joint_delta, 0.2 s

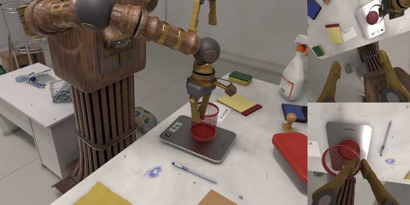R joints 108 5 53 68 -58 -67 51, 543 -40 123, -2 0 -100, -1 -100 0, 4. L joints 161 3 24 99 -12 -65 27, 426 122 346, 0 0 -100, 0 -100 0, 100. Torso joints 335. Camera 914 -640 591, -58 63 -52, 73 68 0

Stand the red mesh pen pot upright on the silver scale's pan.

R494488500488502503501496
